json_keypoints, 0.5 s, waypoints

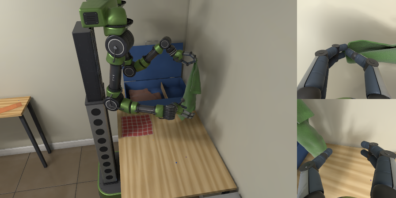R 498 -206 1069, 84 22 -50, 26 -97 0, 71, tips 0 -45 145, 12 43 147, -12 44 146. L 583 10 1335, 86 -50 -14, -12 7 -99, 0, tips 0 5 142, 12 -6 144, -12 -8 145. Base. Camera 64 -1236 1963, 12 80 -59, 99 -16 -1
{"right": {"points": [397.6, -232.6, 1129.2, 486.3, -162.2, 1068.8, 509.5, -250.2, 1068.9], "thumb": [0.0, -44.7, 145.5], "index": [11.5, 43.4, 146.5], "middle": [-11.5, 43.5, 146.4]}, "left": {"points": [480.5, 70.0, 1351.3, 581.9, 10.8, 1324.9, 584.3, 9.4, 1344.7], "thumb": [0.0, 5.4, 141.9], "index": [11.5, -5.9, 144.5], "middle": [-11.5, -8.2, 144.8]}, "base": [0.0, 0.0, 0.000]}

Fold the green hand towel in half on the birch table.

{"right": {"points": [397.5, -232.6, 1129.3, 486.2, -162.0, 1068.9, 509.5, -250.3, 1069.0], "thumb": [0.0, -44.4, 145.5], "index": [11.5, 43.7, 146.6], "middle": [-11.5, 43.9, 146.4]}, "left": {"points": [480.5, 70.0, 1351.4, 581.9, 10.8, 1325.0, 584.3, 9.3, 1344.8], "thumb": [0.0, -11.5, 132.6], "index": [11.5, 7.8, 137.3], "middle": [-11.5, 6.9, 137.4]}, "base": [0.1, -0.2, 0.000]}
